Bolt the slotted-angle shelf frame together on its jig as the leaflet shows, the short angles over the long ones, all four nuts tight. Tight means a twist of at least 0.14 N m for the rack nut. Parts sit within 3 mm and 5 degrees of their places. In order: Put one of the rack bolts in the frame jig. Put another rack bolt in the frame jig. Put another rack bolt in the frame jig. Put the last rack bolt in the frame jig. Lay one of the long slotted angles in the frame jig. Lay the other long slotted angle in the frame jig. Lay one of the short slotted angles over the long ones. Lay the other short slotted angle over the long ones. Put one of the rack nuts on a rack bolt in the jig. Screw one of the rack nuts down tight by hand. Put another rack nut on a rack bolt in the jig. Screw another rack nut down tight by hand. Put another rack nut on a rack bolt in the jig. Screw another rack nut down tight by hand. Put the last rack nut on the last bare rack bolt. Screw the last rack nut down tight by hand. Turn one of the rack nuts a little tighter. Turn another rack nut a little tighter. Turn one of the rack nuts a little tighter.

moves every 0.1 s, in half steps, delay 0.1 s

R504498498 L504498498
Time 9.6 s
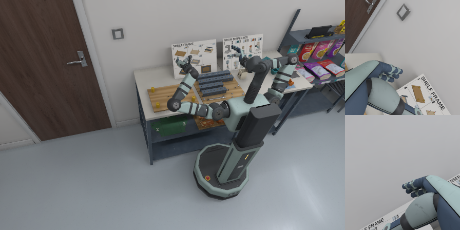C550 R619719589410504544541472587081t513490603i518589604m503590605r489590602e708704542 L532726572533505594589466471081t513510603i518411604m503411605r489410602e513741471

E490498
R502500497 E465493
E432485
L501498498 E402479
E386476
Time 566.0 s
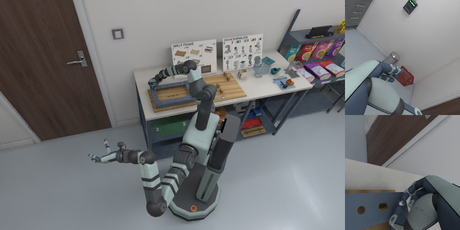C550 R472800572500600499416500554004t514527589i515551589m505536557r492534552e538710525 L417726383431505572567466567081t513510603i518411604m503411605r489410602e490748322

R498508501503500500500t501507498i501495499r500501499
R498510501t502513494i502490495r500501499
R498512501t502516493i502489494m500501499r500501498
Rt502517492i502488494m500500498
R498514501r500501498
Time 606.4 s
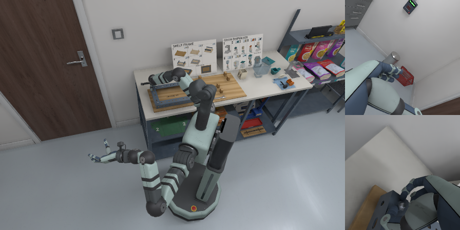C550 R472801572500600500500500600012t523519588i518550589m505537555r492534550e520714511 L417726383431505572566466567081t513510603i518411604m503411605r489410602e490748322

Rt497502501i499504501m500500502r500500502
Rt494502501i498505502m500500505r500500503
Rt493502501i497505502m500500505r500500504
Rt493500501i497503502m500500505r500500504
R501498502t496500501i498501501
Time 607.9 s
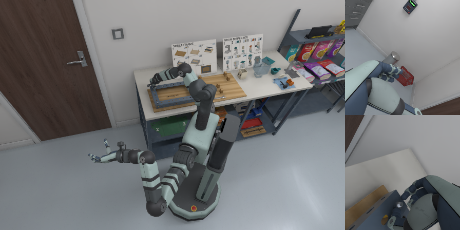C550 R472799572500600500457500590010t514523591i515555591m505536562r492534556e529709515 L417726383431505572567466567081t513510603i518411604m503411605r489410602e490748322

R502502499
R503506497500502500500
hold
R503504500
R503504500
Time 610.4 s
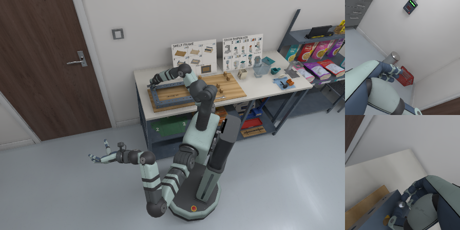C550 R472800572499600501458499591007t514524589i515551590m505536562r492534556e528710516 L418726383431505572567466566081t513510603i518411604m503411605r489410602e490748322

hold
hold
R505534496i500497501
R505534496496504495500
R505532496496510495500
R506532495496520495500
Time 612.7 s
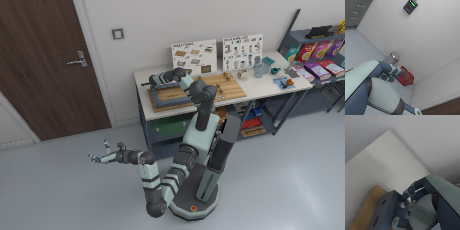C550 R472801572499600501496499600004t510527589i516549589m506538553r492535548e520714512 L417726383431505572567466566081t513510603i518411604m503411605r489410602e490748323

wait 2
Rt511508497i502491496
hold
Ri501491496
Rt510508497
Rt510508497r500500499
Rt510504498i501492497
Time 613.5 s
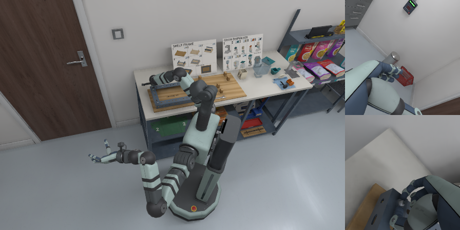C550 R473801572499600501497499600005t513526589i517549589m506538553r492535548e520714512 L418726383431505572567466566081t513510603i518411604m503411605r489410602e490748323

hold
Rt509504498
Rt509505498
Rt509505498
Rt509502499
hold
R497506505499500498500t504502500i500494498
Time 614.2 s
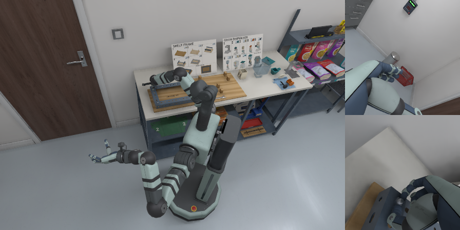C550 R474801572500600501497499600005t517526588i518549589m506538553r492535547e520714512 L418726383431504572567466566081t513510603i518411604m503411605r489410602e490748323

R497512503t502501500i499498500
R494520500499502498500t498500500i500501500
R496518498
R497512500t499498500i500502500
R498510501i501502501
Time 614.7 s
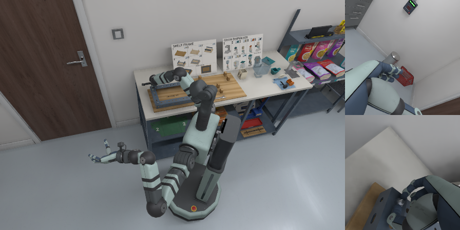C550 R473801572500600500497500600005t517526588i517550589m506538553r492535547e520714512 L417726383431505572567466566081t513510603i518411604m503411605r489410602e490748322

R500508500i500502501
R500506500t501498501
hold
R502504499i500502502
R502502499i500503502
hold
Rt501499501
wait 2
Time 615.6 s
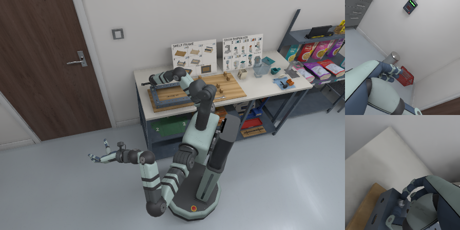C550 R473801571501600500497501600009t517523589i517552589m506538553r492535547e520713511 L417726383431505572566466567081t513510603i518411604m503411605r489410602e490748322

Rt501498501i501503501
R501502502t500498501
R501500502t500497501i501503501
R503498500i500502501
hold
Rt499500500
Rt500502499
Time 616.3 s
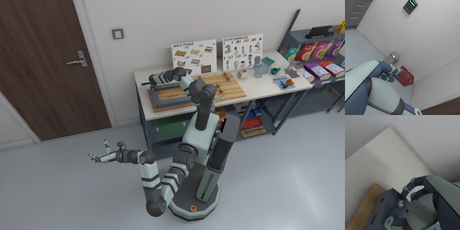C550 R473800571501600499497501600013t517520590i518555590m506538553r492535547e521713511 L417726383431505572566466567081t513510603i518411604m503411605r489410602e490748322

Rt500503499
Ri499499499
Ri500498499
R503500503i500499499
Rt498499501i498501501m500499504r500499504
R504502502i498503502m500500505r500499505
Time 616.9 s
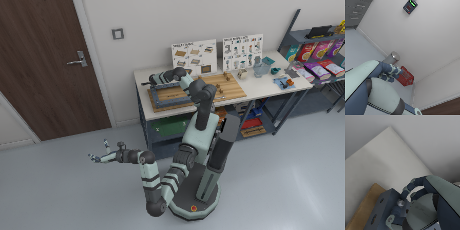C550 R473800572501600499497501600010t517523589i518553589m506538553r492535547e521713511 L417726383431505572566466567081t513510603i518411604m503411605r489410602e490748322

Rt498499502i498503502m500500505r500500506
Ri498503501m500500505r500499505
Rt499499501i499503502
Rt499501500i499500501m500499504r500499503
R503500503t499504499i500497500m500500501r500500501
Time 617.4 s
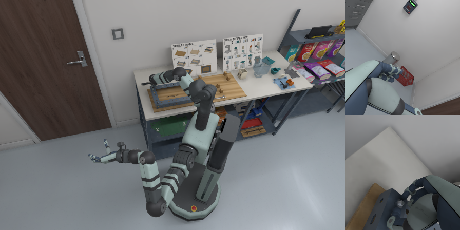C550 R473800572501600499497501600011t515522590i515556591m506537561r492534554e521713511 L417726383431505572566466567081t513510603i518411604m503411605r489410602e490748322

R501498502500494500500t500507498i500494498m500500497r500500498
R500496500501484502500t500500501i500501501m500500501r500501500
R500494500501470502500t500498501i499502501r500500501
R501496502500468500500t500497501m500500502
R501500502498482501500m500500501
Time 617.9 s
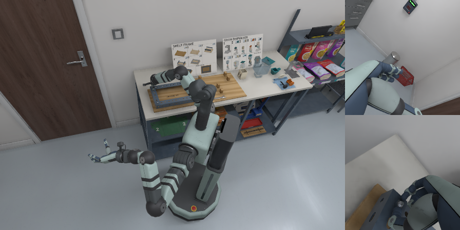C550 R472799572501600500482500598009t514524591i515555591m506536562r492534555e523711512 L417726383431505572567466566081t513510603i518411604m503411605r489410602e490748322

hold
hold
R502498499500490500500
R502496499500478500500
R503496500501472502500
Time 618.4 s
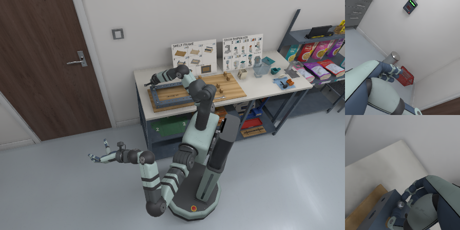C550 R472800572500600500473500596010t514523591i514555591m506536563r492534556e525710513 L417726383431505572566466567081t513510603i518411604m503411605r489410602e490748322

R504498502501474502500
hold
R501500502500496500500
hold
hold
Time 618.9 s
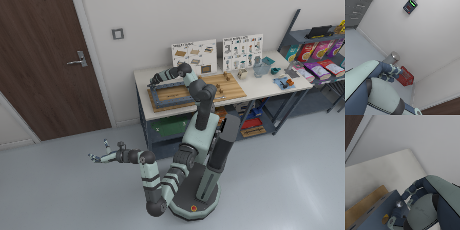C550 R472799572500600501459500591010t514523591i514555591m506536563r492534556e529709515 L417726383431505572566466567081t513510603i518411604m503411605r489410602e490748322

R502500499498502501500
R500502500497504500500
R501504502
R501504502
R503504500
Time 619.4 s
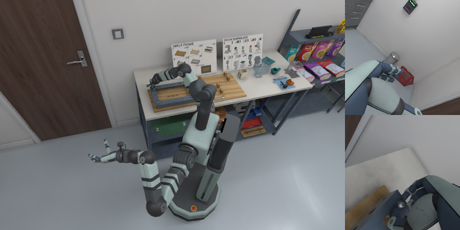C550 R472800572500600499460501592010t514523591i514555591m506536563r492534556e528709515 L417726383431505572566466567081t513510603i518411604m503411605r489410602e490748322

R503504500
hold
R503504500i500501501
hold
Rt500501500
hold
R503510500
R503514500
R502518499i499502502
hold
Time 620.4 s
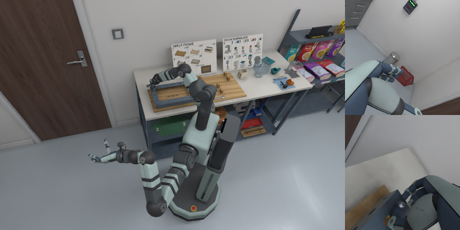C550 R472800572500600500461500592009t514524590i515555591m506536563r492534556e528710516 L417726383431505572567466566081t513510603i518411604m503411605r489410602e490748322

R503518500t500500501
Ri499502503
hold
Rt500499501i499503503
R504520499t500501501i499501502
R504522499t500504501i500497502
R506526498
R506528498t500502501i500496501
R506530498t500498501i500497501
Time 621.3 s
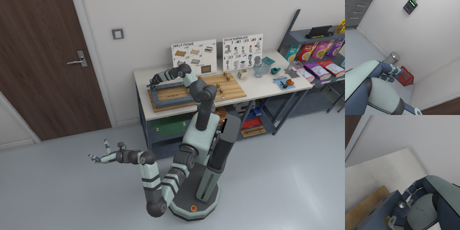C550 R472800572499600501461499592007t514525590i515553590m506536563r492534556e527710516 L417726383431505572567466566081t513510603i518411604m503411605r489410602e490748322

R504530499496502495500i500497501
Rt501498501
R506532498i500498502
Ri500498502
hold
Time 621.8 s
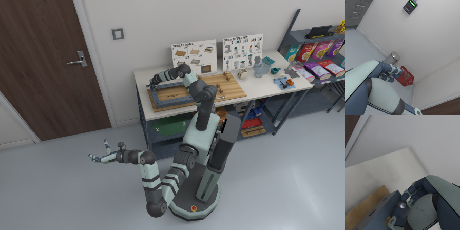C550 R472801572499600501461499592007t514524589i515550589m506536563r492534556e527710516 L418726383431505572567466566081t513510603i518411604m503411605r489410602e490748322

Ri500498503
R507532496495506497500
R507532496495514497500
R506532495496524495500i500498503
R506532495496532495500i500498503
R506532495496534495500t501501501i499501501
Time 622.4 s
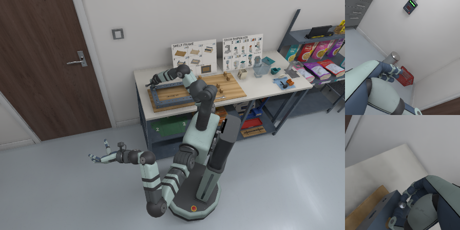C550 R472801572499600500471499596005t513524589i516547589m506536563r492534556e525711515 L418726383431505572567466566081t513510603i518411604m503411605r489410602e490748322

R506534495496532495500t502508498i500495498m500500498r500500498
R507534496496528495500t504514495i502490495m500500497
R509532498497522497500t505515495i502487494r500500497
Rt506514494m500500497
R509532498496506495500t506514494m500500497r500500498
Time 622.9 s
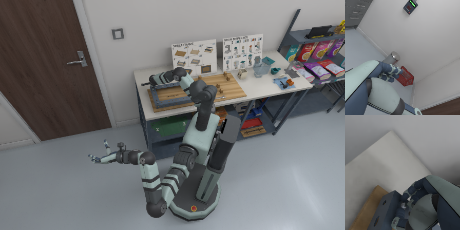C550 R471801572498600501497499600004t510526589i516549589m506536560r492534553e520714512 L417726382431505572566466566081t513510603i518411604m503411605r489410602e490748322

R507532499r500500498
hold
Rm500500497r500500498
R506532500
R504532499r500500498
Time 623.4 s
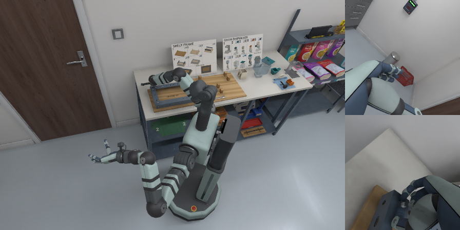C550 R472801571499600500498499600004t511527589i517549589m506536555r492534550e520715512 L418726383431505572567466566081t513510603i518411604m503411605r489410602e490748323

Rm500500498r500501498
hold
hold
Rt510508497i500490496m500501499r500500499
hold
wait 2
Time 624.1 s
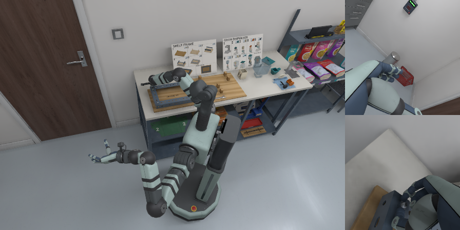C550 R471801572499600501498499600004t510527589i515549589m506537553r492535548e520715512 L418726383431505572567466566081t513510603i518411604m503411605r489410602e490748323

hold
Rt510504499i501493498
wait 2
Rt511504499
hold
Rt510502500i501495499
Rt510502500
Rt510502500
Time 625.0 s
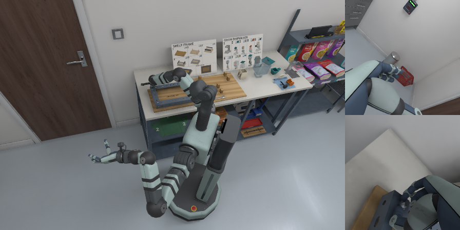C550 R472801571499600500498500600005t514526589i516549589m506537553r492534548e520715512 L418726383431505572567466566081t513510603i518411604m503411605r489410602e490748323

R503532500497504497500
R503532500497508497500t510502500
R503532500497510497500t510501500i500495499
R498504504500500500500
Rt507499501
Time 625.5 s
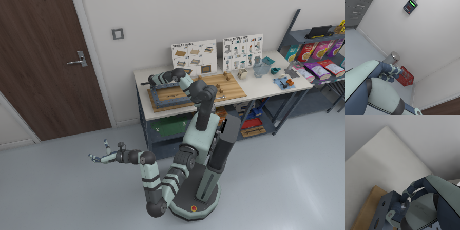C550 R472801572499600500502500600002t522528587i516547588m506537553r492534548e519715512 L417726383431505572567466566081t513510603i518411604m503411605r489410602e490748323

Rt501499501
Rt498500501
Rt497499501
Rt498499501
Rt500499500
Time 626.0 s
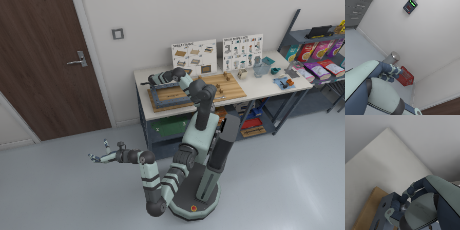C550 R471801572499600500500500600001t523528588i516546588m506537553r492534548e519714511 L417726383431505572566466567081t513510603i518411604m503411605r489410602e490748322

R504502499t502500500i500499500
Rt502499500i500501500
hold
Rt501498500i500502500
Rt500497500i500502500
Rt500495501i499503500
Ri499503500
Rt500496501i499503501
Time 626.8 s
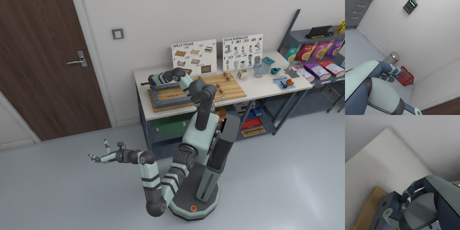C550 R471801572499600500500500600006t525525587i516549588m506537553r492534548e520714511 L417726383431505572567466567081t513510603i518411604m503411605r489410602e490748322

Rt500497501
Ri500500501
hold
R501500502
Ri501499500
R503500500
R503498500t500500501
Rt500501500
R501496502
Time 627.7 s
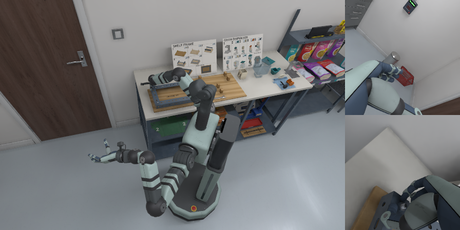C550 R471801572499600500500500600009t525522588i516549589m506537553r492534548e520714511 L417726383431505572566466567081t513510603i518411604m503411605r489410602e490748322

hold
Rt496501501i499504501m500499504r500499503
Rt493501502i498505502m500499506r500499505
Rt493500502i498505502m500499507r500500506
Rt493500501m500500505r500500504
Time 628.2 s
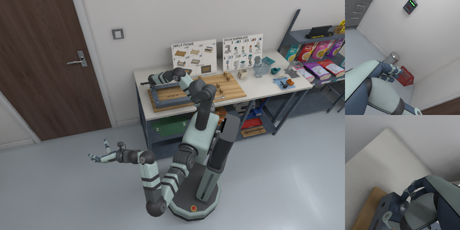C550 R471800572499600500500500600009t521523589i515553590m506536557r492533551e520714511 L417726383431505572566466567081t513510603i518411604m503411605r489410602e490748322

R503486500t495498501i499503501m500500504r500500503
R503464500
R514452504500498500500
R533452508500494500500i500501500
R558466516498488501500
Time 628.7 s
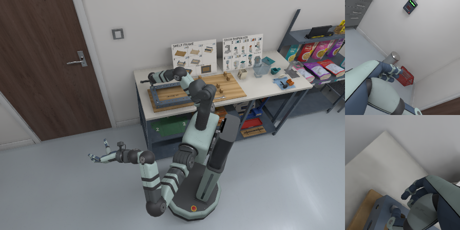C550 R473793572499600500499500600012t515522591i514556591m506536562r492533555e524709510 L417726383431505572566466567081t513510603i518411604m503411605r489410602e490748322

R583484524498484501500
R600498528499480498500
R608500528499478498500
R607500527500478500500
R610500527500478500500
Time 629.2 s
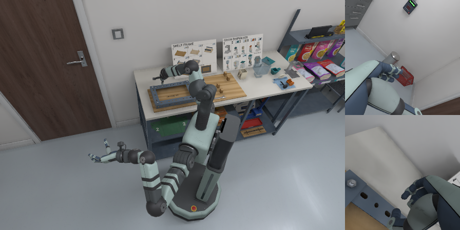C550 R494790578500600500484500599012t515522591i514557591m506536562r492533555e541701514 L417726383431505572567466566081t513510603i518411604m503411605r489410602e490748322

R610502527500478500500e583486514
R608502528500478500500e561486498
R607500527500478500500e543490492
R608498528500478500500e533494493
R601498527499480498500e521498500
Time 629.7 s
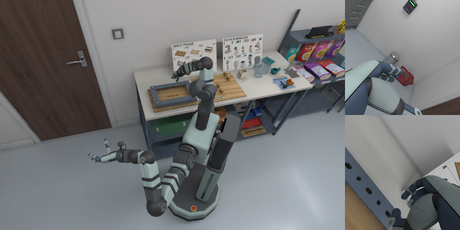C550 R523790586499600500464500593012t515522591i514557591m506536562r492533555e561697516 L417726383431505572567466566081t513510603i518411604m503411605r489410602e490748322

R593498523499482498500e515502505
R570508517500486500500e505506515
R543522511500492500500e493512522
R521522506500496500500e490512519
R510510502e495506510
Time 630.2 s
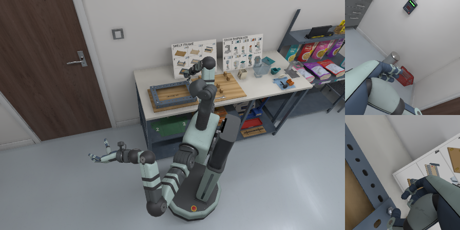C550 R544793591500600500451500587012t515522591i514557591m506536562r492533555e564698519 L417726383431505572567466567081t513510603i518411604m503411605r489410602e490748322

Re497502503
hold
hold
hold
hold
R499500498
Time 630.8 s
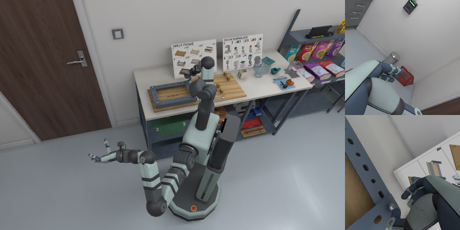C550 R544793591500600500451500587012t515522591i514557591m506536562r492533555e563699520 L417726383431505572567466567081t513510603i518411604m503411605r489410602e490748322

hold
hold
R503500500
R504510502e487506509
R505522503e476512518
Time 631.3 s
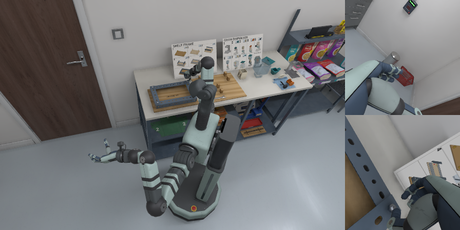C550 R544794591500600500451500587012t515522591i514557591m506536562r492533555e563699520 L417726383431505572567466567081t513510603i518411604m503411605r489410602e490748322

R504528505e474516522
R504526502e480516520
R504516499e488510510
hold
hold
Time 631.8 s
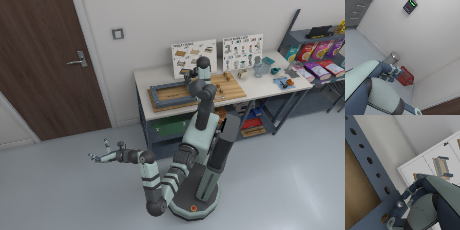C550 R545800592500600500451500587012t515522591i514557591m506536562r492533555e558702524 L417726384431505572566466567081t513510603i518411604m503411605r489410602e490748322

hold
R500500500501500502500t500502500i500499500
R498502501501498502500t500503499i500498499e487504503
R500504500t500501500i500499500e478506505
Rt500502499i500498499e480506504
R502504499t500505498i501495498m500500498r500501498
